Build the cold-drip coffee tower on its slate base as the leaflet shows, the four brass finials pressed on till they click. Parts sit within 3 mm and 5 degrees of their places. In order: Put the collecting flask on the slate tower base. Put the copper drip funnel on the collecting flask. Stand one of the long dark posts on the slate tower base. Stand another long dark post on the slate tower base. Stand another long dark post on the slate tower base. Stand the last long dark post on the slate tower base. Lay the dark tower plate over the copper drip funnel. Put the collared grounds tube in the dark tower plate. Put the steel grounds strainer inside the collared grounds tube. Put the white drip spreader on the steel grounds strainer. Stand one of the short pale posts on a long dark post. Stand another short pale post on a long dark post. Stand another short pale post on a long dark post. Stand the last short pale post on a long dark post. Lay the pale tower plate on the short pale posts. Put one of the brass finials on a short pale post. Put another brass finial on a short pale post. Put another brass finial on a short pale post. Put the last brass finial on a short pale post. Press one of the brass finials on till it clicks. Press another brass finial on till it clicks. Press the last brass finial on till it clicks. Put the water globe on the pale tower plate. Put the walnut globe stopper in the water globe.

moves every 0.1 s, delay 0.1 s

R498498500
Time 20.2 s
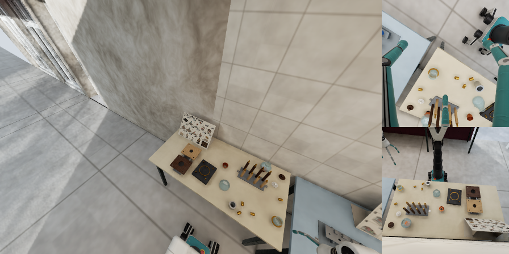C545 R644725246500600500413500550175t500404700i583548700m417548700e628657159

R496498503t500506500i495497500m505497500
R494498509t500512500i490494500m510494500
R491498516t500512500i490494500m510494500
R489498522t500511500i491495500m509495500
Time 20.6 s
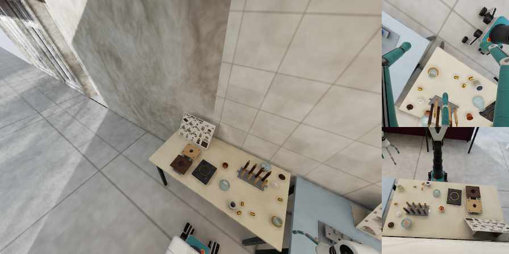C545 R643725248500600500413500550157t500415700i573542700m427542700e630657161

R490498520t500511500i490495500m510495500
R493498513t500511500i491495500m509495500
Rt500511500i491495500m509495500
Rt500511500i491494500m509494500
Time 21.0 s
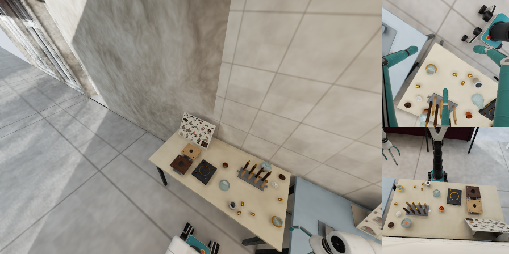C545 R641725253500600500413500549130t500430700i562536700m438536700e632657165

R498498499t500511500i491494500m509494500
Rt500511500i490494500m510494500
Rt500511500i490495500m510495500
Rt500511500i490495500m510495500
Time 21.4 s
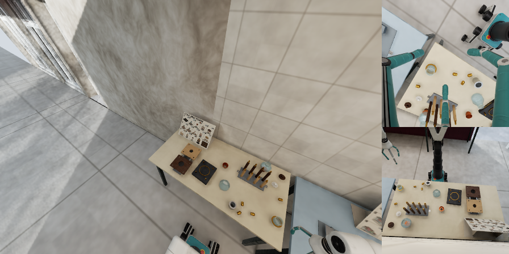C545 R641725253500600500413500550101t500444700i550529700m450529700e632657165

R497497499t500512500i490494500m510494500
Rt500512500i490494500m510494500
R497497500t500512500i490494500m510494500
Rt500505500i491495500m509495500
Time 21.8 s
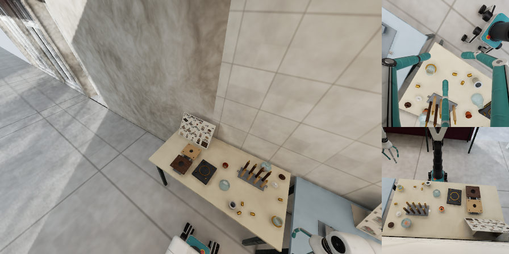C545 R640725253500600500413500550071t500460700i537521700m463521700e632657165

Rt500504500i495497500m505497500
Rt500503499i497498499m503498499
Rt500502500i499499500m501499500
R498499501500499500500
R496501507500497500500
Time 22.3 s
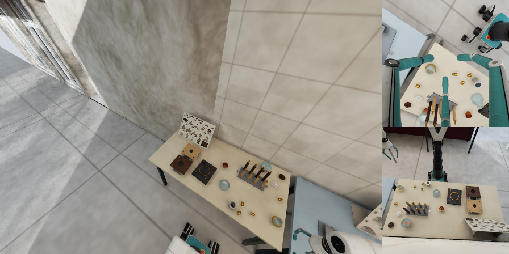C545 R640725253500600500413500549059t500464699i531518699m469518699e632657165

R494505517501493501500
R491510529501488502500
R488514539502484502500
R484518548502479502500
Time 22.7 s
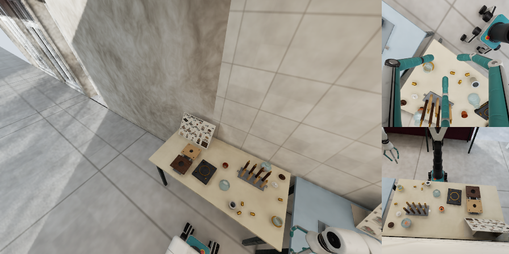C545 R638728260498600501409498541059t500464700i531518700m469518700e637658173

R480521554502476502500
R476523559502473502500
R472525561502471501500
R470525560502470500500
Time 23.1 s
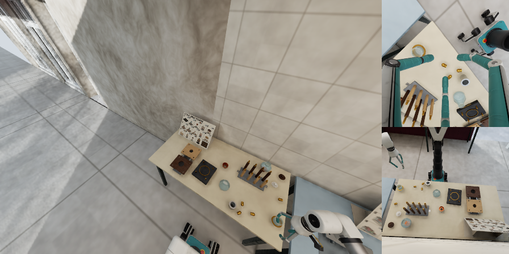C545 R632736279495600501401495513059t500464700i531518700m469518700e643662193

R469524557502470499500
R470523553501472498500e507490560
R471521547501474498500
R475517540501476497500
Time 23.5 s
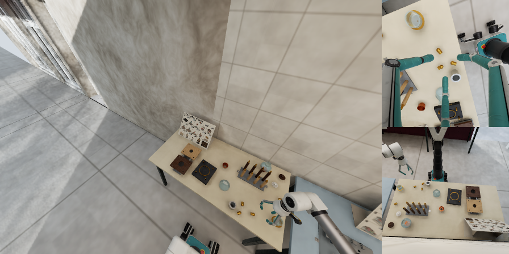C545 R621745298495600501403495478059t500464700i531518700m469518700e646661215

R478516532500479497500
R483512525500483497500
R487509518500487497500
R492504511501492498500
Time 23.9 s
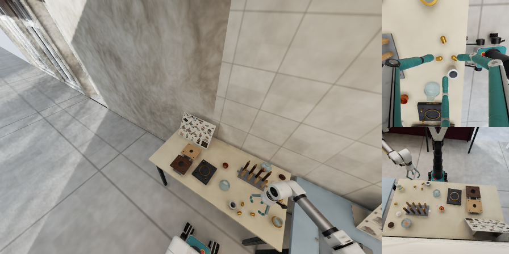C545 R615750309499600499411498455059t500464700i531518700m469518700e645662228

hold
hold
hold
hold
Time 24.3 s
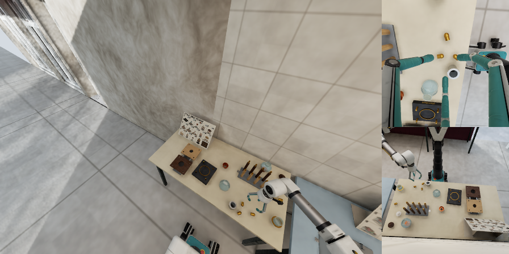C545 R614752311500600500413500450059t500464700i531518700m469518700e645663229

B501501505
B504503518
B508506535
R498499502 B511510550
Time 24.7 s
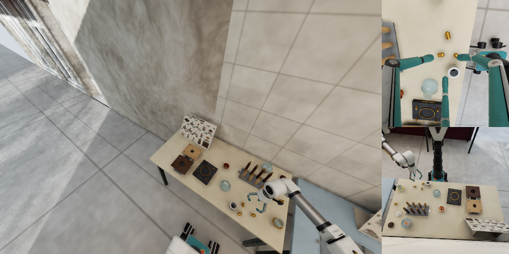C545 R614751312500600501413500450059t500464700i531518700m469518700e645663234

B513512560
B514513566
B514512566
B513511561
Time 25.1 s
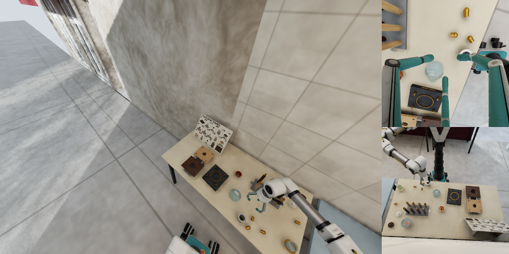C545 R613752311500600500413500450059t500464700i531518700m469518700e644663235

B511509551
B508506536
B504503518
hold
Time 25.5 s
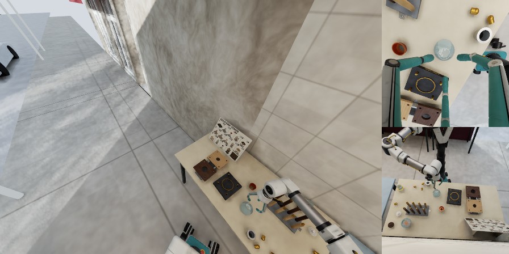C546 R614751310500600500413500450059t500464700i531518700m469518700e646662228

hold
hold
hold
hold
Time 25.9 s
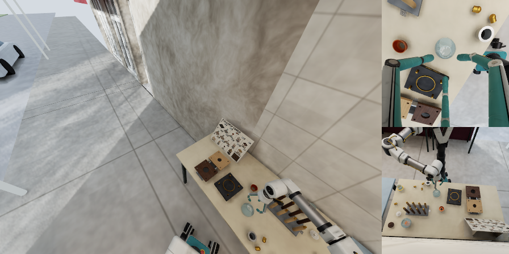C545 R614752310500600500413500450059t500464700i531518700m469518700e645663229

hold
hold
hold
R498499500
